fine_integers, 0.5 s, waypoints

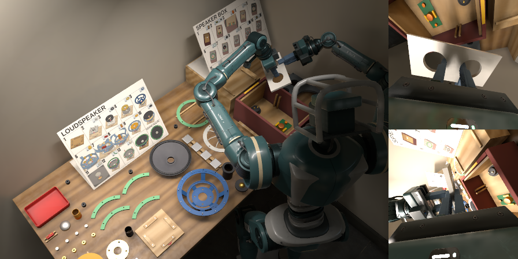R 550 -32 291, 0 87 -50, 0 -50 -87, 8. L 518 3 277, 0 -50 -86, 100 0 0, 31. Base. Camera -573 504 1430, 58 -8 -81, -14 -99 0
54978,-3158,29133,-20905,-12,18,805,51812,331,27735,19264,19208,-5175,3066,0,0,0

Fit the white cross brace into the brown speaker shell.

54978,-3181,29222,-20895,-9,0,0,51921,1124,29335,19242,19292,-5184,4205,29,-49,-7
